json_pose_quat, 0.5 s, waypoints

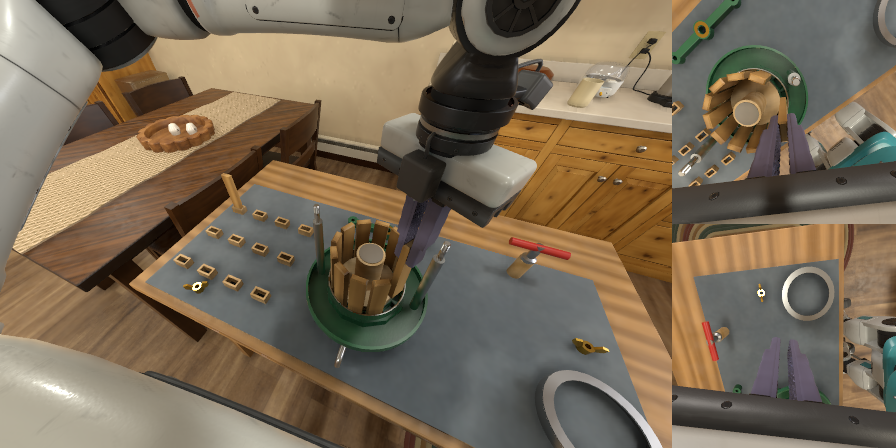R 380 -330 313, 0 0 -100, -93 36 0, 12. L 367 -16 259, 0 0 -100, -59 -81 0, 10. Base. Head 17 46. Camera 147 24 520, 67 20 -72, 29 -96 0
{"right": {"position": [0.380, -0.330, 0.313], "rotation": [0.001, 0.568, -0.823, -0.001], "gripper": 0.012}, "left": {"position": [0.367, -0.016, 0.259], "rotation": [0.000, -0.950, 0.312, -0.001], "gripper": 0.010}, "base": [0.000, 0.000, 0.000], "head": [0.299, 0.801]}

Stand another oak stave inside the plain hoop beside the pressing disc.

{"left": {"position": [0.368, -0.016, 0.205], "rotation": [0.000, -0.951, 0.310, -0.002], "gripper": 0.000}}
